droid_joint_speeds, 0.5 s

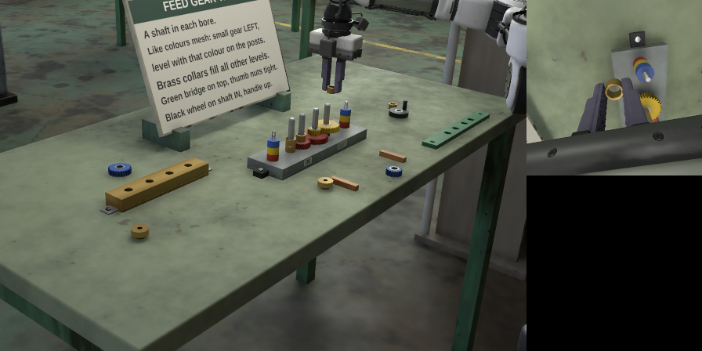R joints 65 94 -84 96 -85 96 -64, 749 -153 931, 0 0 -100, -100 -10 0, 19. Torso joints 603. Base. Camera -115 1162 1411, 57 -71 -41, -77 -64 4

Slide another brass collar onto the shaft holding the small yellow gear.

[-0.13, 0.09, 0.09, 0.39, 0.16, 0.02, 0.71, 1.00, 0.000, 0.000, 0.000, 0.000]
